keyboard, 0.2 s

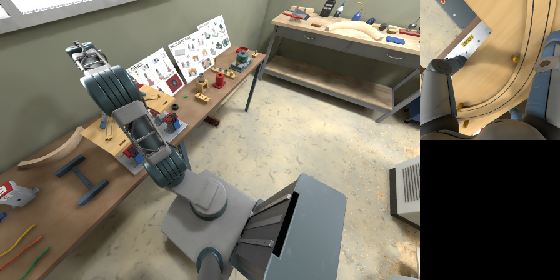R -412 491 514, 2 100 2, -87 1 49, 128, tips 0 -75 158, 127 0 135, 0 72 159, -126 0 136. Base. Head -55 55. Camera 1545, 0 82 57, 100 0 0

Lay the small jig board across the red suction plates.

> d14 f30 w13 k2 e5 l2 x15
